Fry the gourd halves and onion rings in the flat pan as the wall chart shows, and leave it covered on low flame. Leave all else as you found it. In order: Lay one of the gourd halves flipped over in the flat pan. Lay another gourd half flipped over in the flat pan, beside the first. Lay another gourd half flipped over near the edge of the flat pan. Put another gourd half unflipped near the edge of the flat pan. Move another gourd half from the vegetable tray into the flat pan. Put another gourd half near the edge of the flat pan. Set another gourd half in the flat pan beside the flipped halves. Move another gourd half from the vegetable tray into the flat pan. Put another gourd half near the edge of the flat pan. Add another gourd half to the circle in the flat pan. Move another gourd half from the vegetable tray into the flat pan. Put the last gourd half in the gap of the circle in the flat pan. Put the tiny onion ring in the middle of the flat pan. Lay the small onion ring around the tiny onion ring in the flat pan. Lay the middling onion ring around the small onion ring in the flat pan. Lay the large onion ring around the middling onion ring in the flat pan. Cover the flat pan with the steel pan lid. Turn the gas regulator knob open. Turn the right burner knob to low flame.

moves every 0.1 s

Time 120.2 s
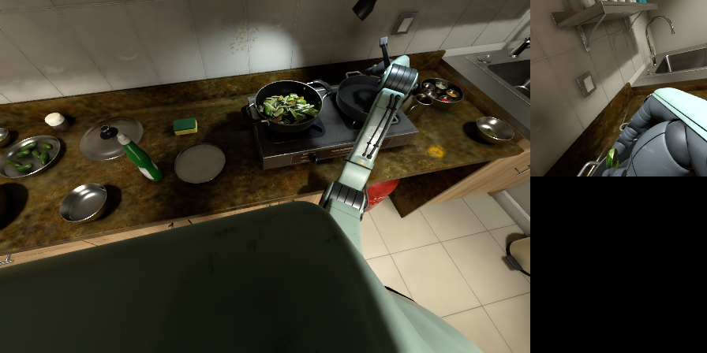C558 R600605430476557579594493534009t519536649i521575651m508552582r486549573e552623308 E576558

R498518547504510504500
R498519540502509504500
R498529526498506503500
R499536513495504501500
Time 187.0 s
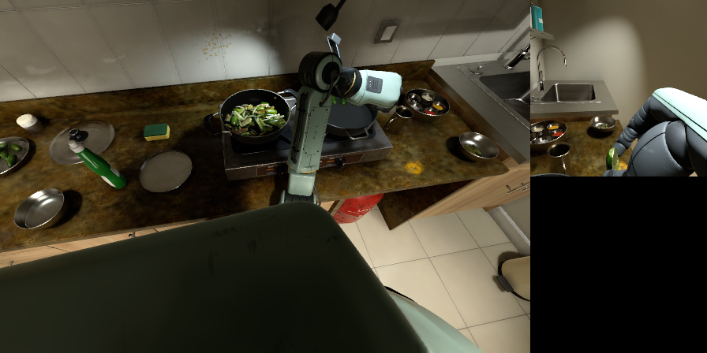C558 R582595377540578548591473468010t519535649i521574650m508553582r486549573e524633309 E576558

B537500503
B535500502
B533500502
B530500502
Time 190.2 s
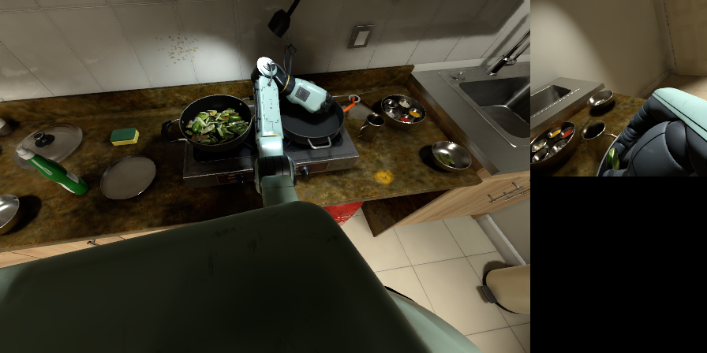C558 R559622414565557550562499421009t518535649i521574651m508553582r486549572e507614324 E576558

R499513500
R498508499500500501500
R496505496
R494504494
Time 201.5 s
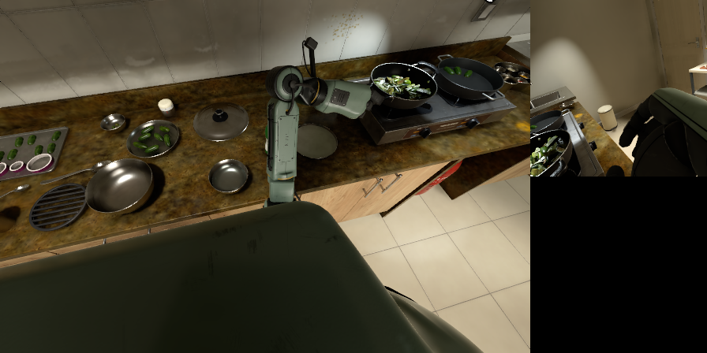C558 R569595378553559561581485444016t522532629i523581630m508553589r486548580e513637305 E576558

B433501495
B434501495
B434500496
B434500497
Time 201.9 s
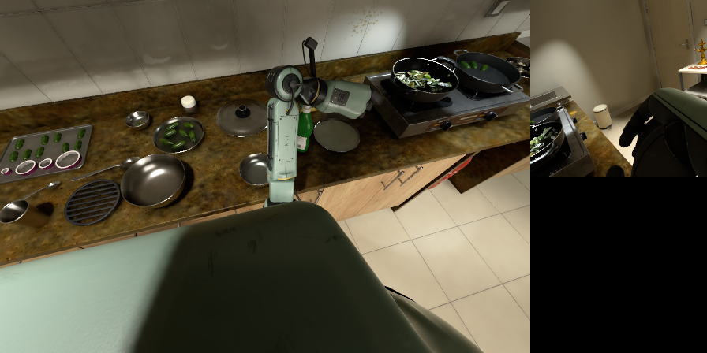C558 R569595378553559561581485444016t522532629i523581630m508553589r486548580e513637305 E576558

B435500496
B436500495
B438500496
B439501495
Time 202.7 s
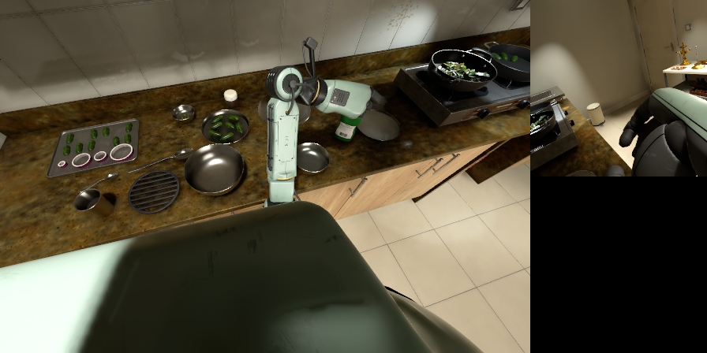C558 R569595378553559561581485444016t522532629i523581630m508553589r486548580e513637305 E576558

B446500496
B448500496
B450500496
B452500496
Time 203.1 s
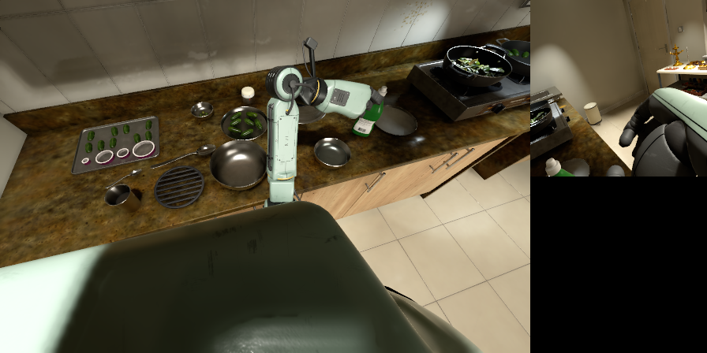C558 R569595378553559561581485444016t522532629i523581630m508553589r486548580e513637305 E576558

B454500496
B456500497
B459500497
B461500497
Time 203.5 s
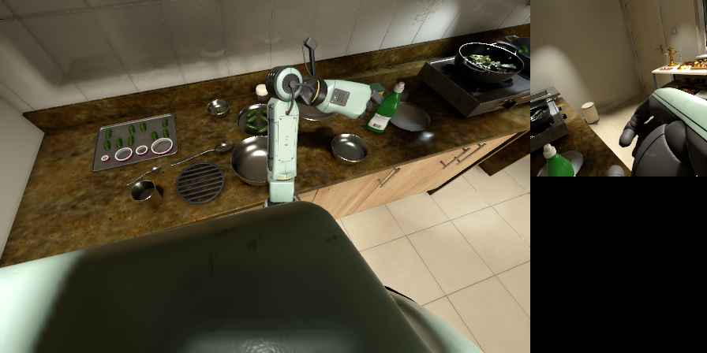C557 R569595378553559561581485444016t522532629i523581630m508553589r486548580e513637305 E576558

B463500497
B465500498
B468500498
B471500498
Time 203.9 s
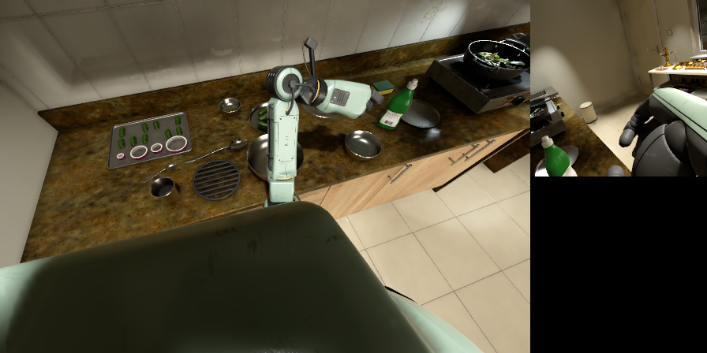C557 R569595378553559561581485444016t522532629i523581630m508553589r486548580e513637305 E576558

B473500498
B475500498
B478500498
B481500499
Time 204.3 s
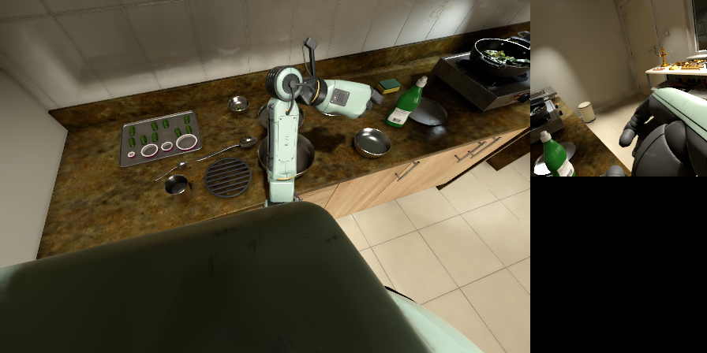C557 R569595378553559561581485444016t522532629i523581630m508553589r486548580e513637305 E576558

B484500499
B487500499
B490500499
B492500500
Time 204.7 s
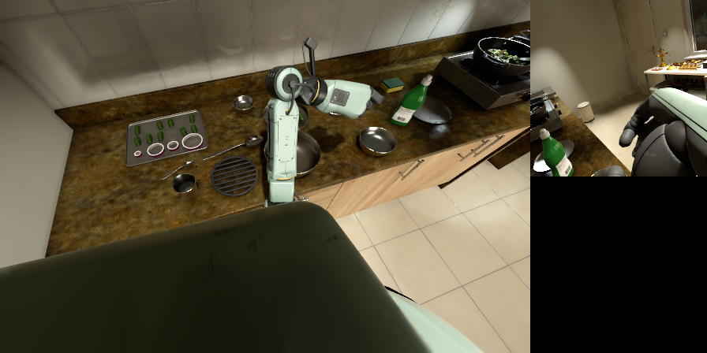C558 R569595378553559561581485444016t522532629i523581630m508553589r486548580e513637305 E576558

B495500500
hold
hold
hold
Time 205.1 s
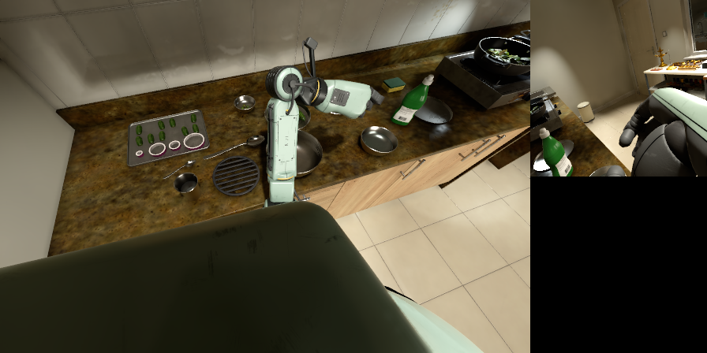C558 R569595378553559561581485444016t522532629i523581630m508553589r486548580e513637305 E576558

hold
hold
B500500501
B500500505
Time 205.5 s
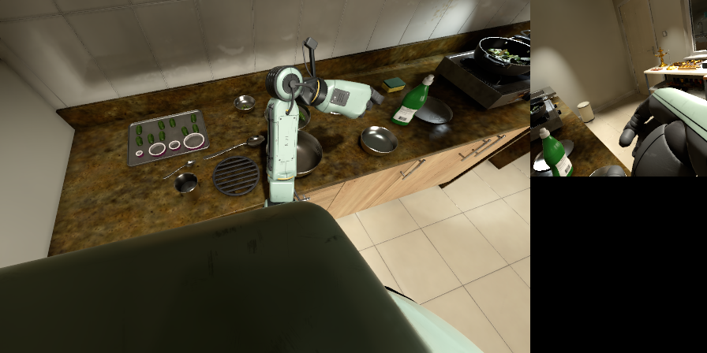C558 R569595378553559561581485444016t522532629i523581630m508553589r486548580e513637305 E576558

B501500511
B502500519
B503500526
R499500500 B504500532
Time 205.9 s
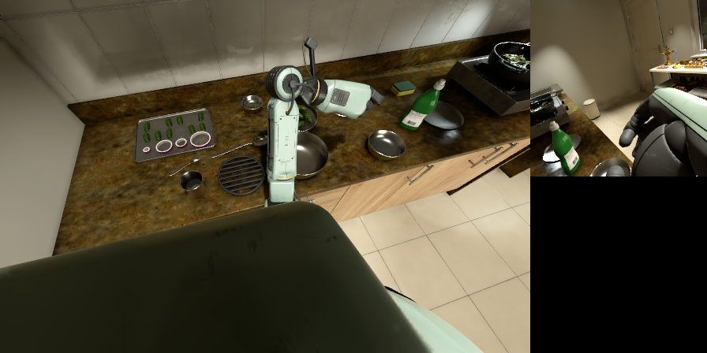C558 R569595378553559561581485444016t522532629i523581630m508553589r486548580e513637305 E576558

B504500537
B505500543
B505500548
R500500501 B506500552
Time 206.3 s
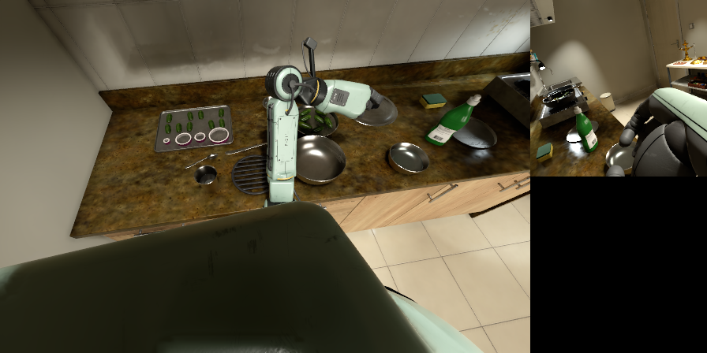C558 R569595378553559561581485444016t522532629i523581630m508553589r486548580e513637305 E576558

B506500556
R499500500 B507500561
B507500564
B507500566
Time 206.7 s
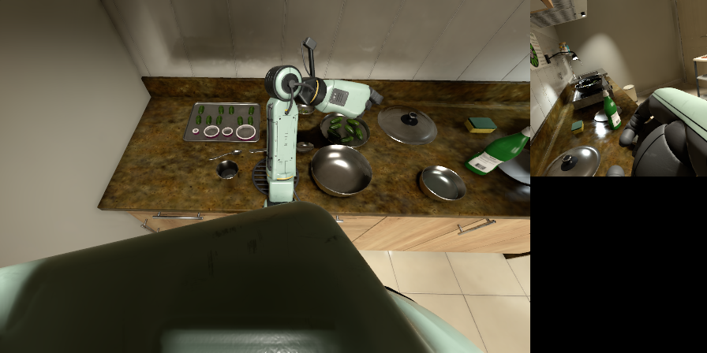C558 R568595379553559561581485444016t522532629i523581630m508553589r486548580e513637305 E576558

B507500567
B508500567
B508500568
B508500568
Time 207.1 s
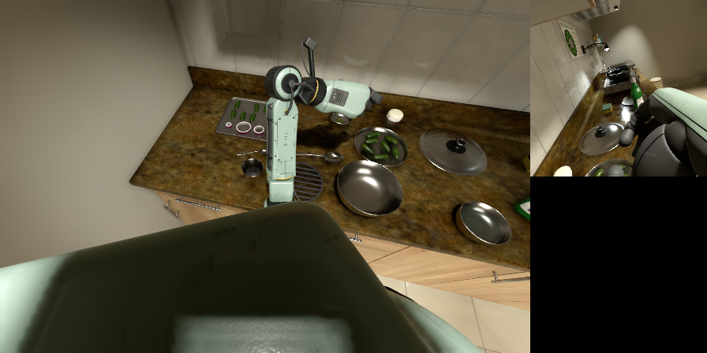C558 R568595379553559561581485444016t522532629i523581630m508553589r486548580e513637305 E576558

B508500567
B507500565
B507500563
B507500559
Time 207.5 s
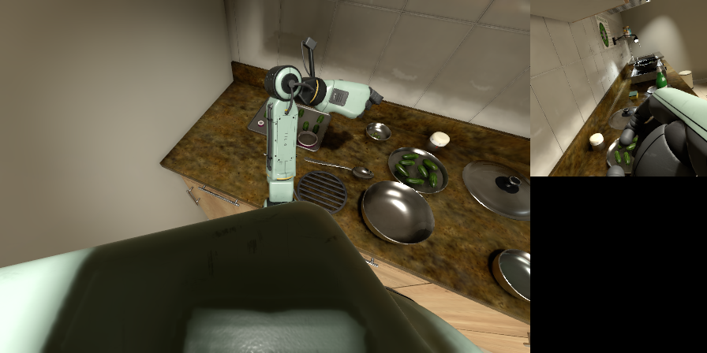C558 R568595379553559561581485444016t522532629i523581630m508553589r486548580e513637305 E576558

B506500556
B506500552
B505500546
B505500541
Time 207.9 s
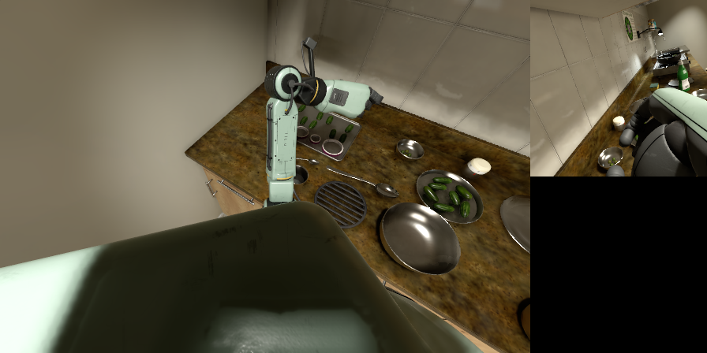C558 R568595379553559561581485444016t522532629i523581630m508553589r486548580e513637305 E576558

R501499499 B504500535
B504500529
R501500500 B503500523
B502500516
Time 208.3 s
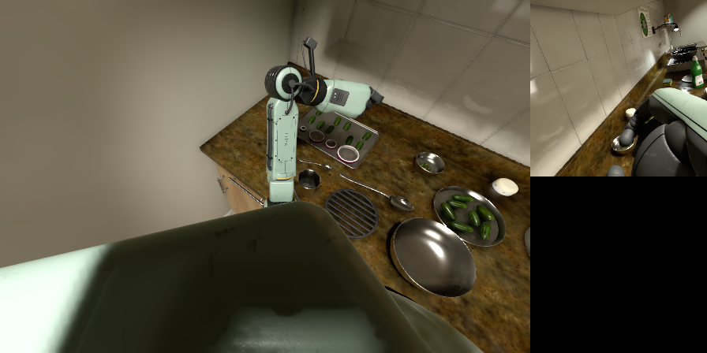C558 R569595378553559561581485444016t522532629i523581630m508553589r486548580e513637305 E576558

R501500499 B501500509
hold
hold
R505512511495501503500 B500500500
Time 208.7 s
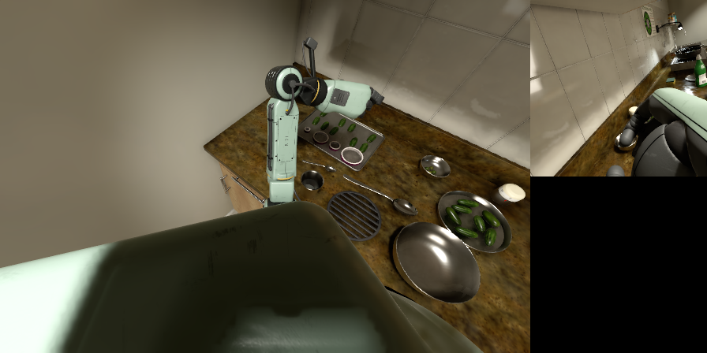C558 R569595378553559561581485444016t522532629i523581630m508553589r486548580e513637305 E576558

R511525523490501506500
R514533531487502508500
R516537533485502509500
R517539531485501510500
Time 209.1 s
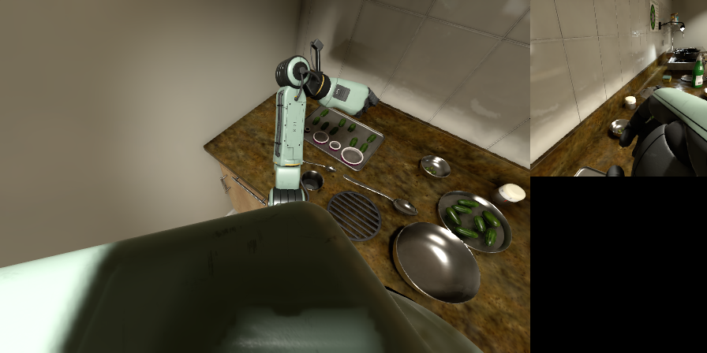C558 R574609390548574547581483444016t522532629i523581630m508553589r486548580e517630312 E576558

R518540527486500511500
R521542520486500512500
R524546513487499514500
R525549505488499516500
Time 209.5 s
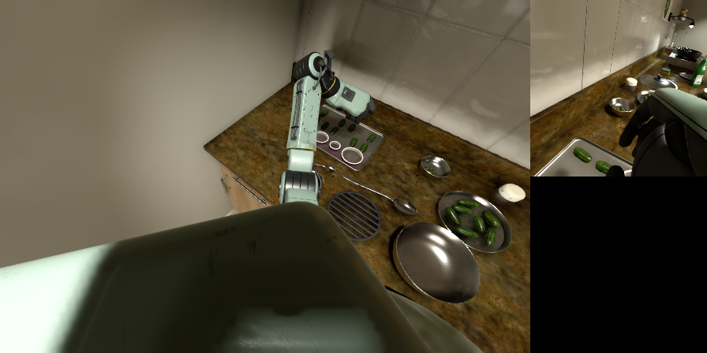C558 R583629399533590529584486447016t522532629i523581630m508553589r486548580e525621318 E576558

R525549497489500517500
R521542492490500516500
R516534491491500515500
R509521493495501510500
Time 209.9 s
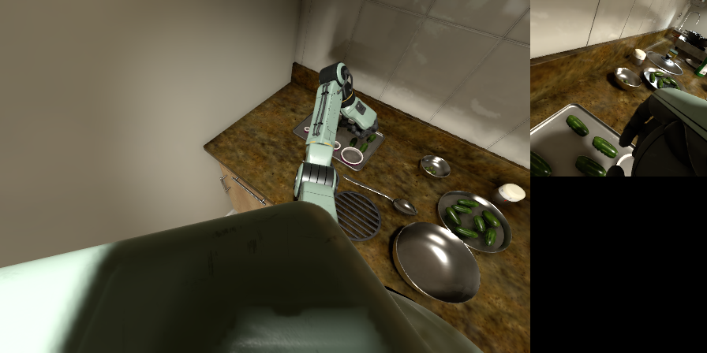C558 R591648396510599513585498448016t522532629i523581630m508553589r486548580e535616320 E576558

hold
hold
R500499500
hold
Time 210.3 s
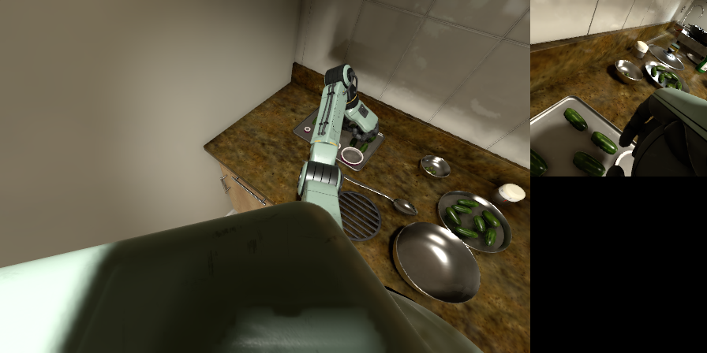C558 R592650395507599512585500447016t522532629i523581630m508553589r486548580e537616320 E576558

R503505501501499499500
R508519505505499497500
R511530507508500496500
R510529505507500497500
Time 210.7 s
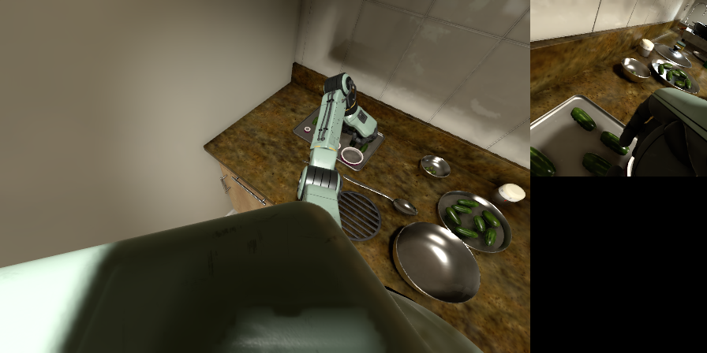C558 R595657397511598518585501448016t522532629i523581630m508553589r486548580e537619318 E576558

R506523503505500498500
R503516501
R500512501
R496506503
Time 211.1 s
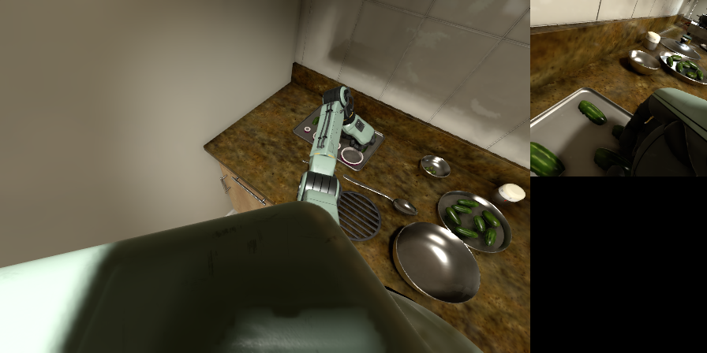C558 R596665398512597523585501448016t522532629i523581630m508553589r486548580e537622316 E576558

R493502504
R491503505
R491504505
R491504505500500500500
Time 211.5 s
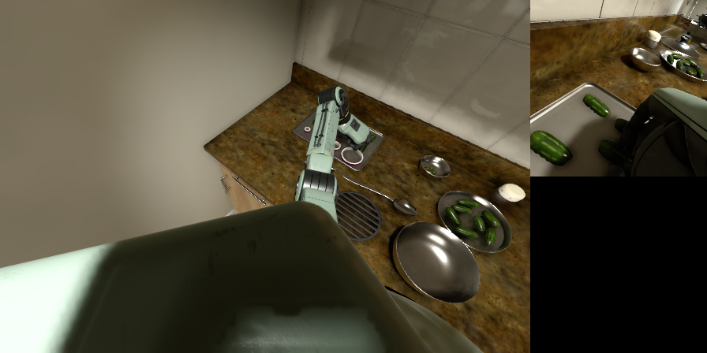C558 R593666400513597522585501448016t522532629i523581630m508553589r486548580e535621317 E576558

R494502505
R501500506
R506500506
R505503504
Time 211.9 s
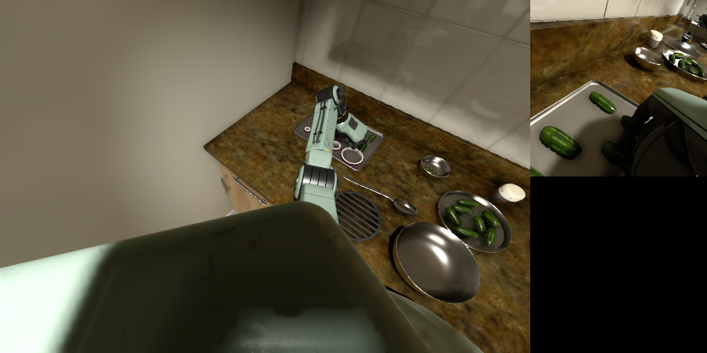C558 R593667403513597523585501448016t522532629i523581630m508553589r486548580e535618319 E576558

R501506501
hold
hold
hold
Rt499499501
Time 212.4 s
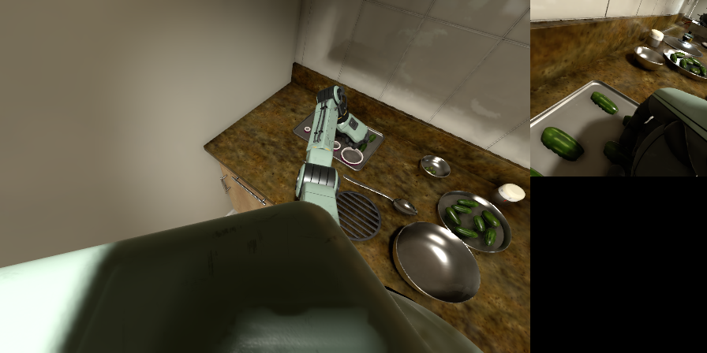C557 R593667403513596523585501448015t523533628i523580630m508553589r486548580e536617320 E576558

R500504499i499500501
hold
hold
Rt499499501i499501501
Ri499501502
hold
hold
Rt499499501
hold
Ri499502501
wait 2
Ri499503501
hold
Rt499498501
Rt500499501i500501501
Rt500503501i500496501
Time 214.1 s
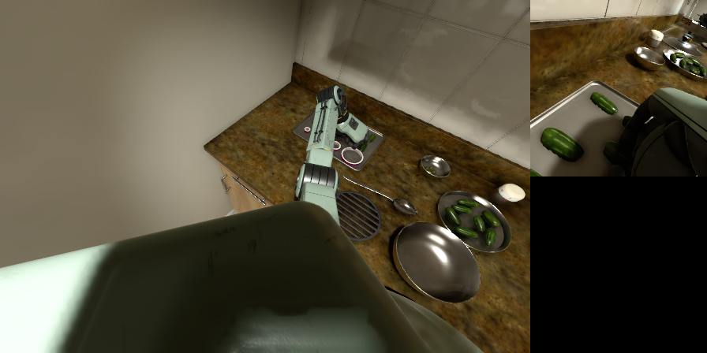C557 R593667403513596523585501448015t522533629i523580630m508553589r486548580e536617320 E576558

Rt500504500
Rt500504500i501495500
Rt500503500i501495500
Rt500500501i500498500
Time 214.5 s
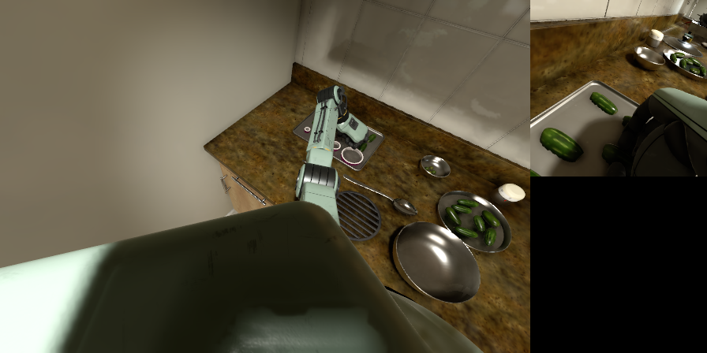C557 R593667403513596523585501448010t523536628i524576630m508553589r486548580e536617320 E576558

Rt500500499i500498499r500500499
Rt500504497i501494497m500500496r500500497
Rt501508497i502491496r500500496
R500500500m500500496
